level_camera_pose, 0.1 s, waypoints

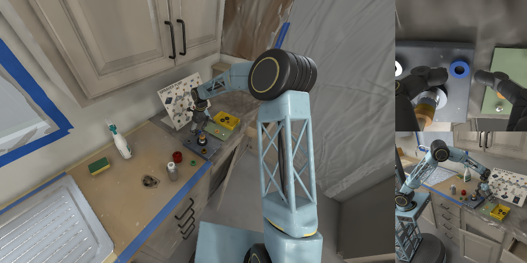R 17 669 696, 0 100 0, 64 0 76, 38, tips 0 -32 157, 30 124 157, 0 30 160, -30 125 157. Base. Head 10 44. Camera 1640, 0 70 72, 100 0 0
R504667424500600500564500576038t500500500i500500500m500500500r500500500 B500500500 E500500

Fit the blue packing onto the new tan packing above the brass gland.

R504669424500600500564500577033t500503500i500499501m500497500 B499500500
